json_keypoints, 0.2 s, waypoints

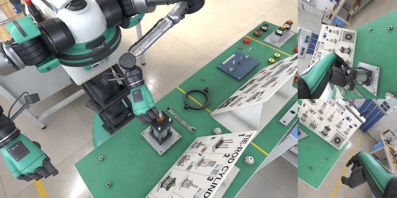R 417 -365 211, -2 0 -100, 100 8 -2, 21, tips 15 22 124, 15 72 125, 6 43 74, -10 40 67, -22 39 60. L 463 -25 152, 24 29 -93, -78 63 0, 9, tips 15 -30 124, 15 -65 125, 7 -43 69, -10 -40 62, -21 -39 58. Base. Camera 756 -223 733, -50 34 -80, 65 76 -8
{"right": {"points": [419.1, -364.8, 330.7, 396.5, -366.4, 211.1, 437.4, -363.1, 210.3], "thumb": [14.8, 21.7, 124.3], "index": [15.0, 72.1, 125.5], "middle": [6.5, 43.4, 74.3], "ring": [-9.8, 40.1, 66.5], "little": [-21.7, 38.7, 59.9]}, "left": {"points": [435.1, -60.0, 263.5, 452.2, -16.3, 152.1, 474.8, -34.7, 152.1], "thumb": [15.2, -29.6, 124.3], "index": [15.4, -64.6, 125.4], "middle": [6.7, -42.9, 69.5], "ring": [-9.9, -40.0, 62.3], "little": [-21.3, -39.5, 58.0]}, "base": [0.0, 0.0, 0.000]}

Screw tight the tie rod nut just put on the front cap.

{"right": {"points": [419.1, -365.3, 330.3, 396.3, -366.8, 210.7, 437.3, -363.5, 209.9], "thumb": [14.7, 21.5, 124.3], "index": [14.5, 72.0, 125.7], "middle": [6.4, 44.1, 74.4], "ring": [-9.8, 40.2, 66.6], "little": [-21.2, 38.6, 59.2]}, "left": {"points": [452.5, -71.0, 264.2, 447.4, -24.3, 152.8, 476.0, -30.2, 152.8], "thumb": [15.9, -29.0, 124.5], "index": [15.4, -63.8, 125.4], "middle": [6.7, -42.9, 71.5], "ring": [-10.0, -40.2, 63.9], "little": [-20.9, -39.6, 58.3]}}
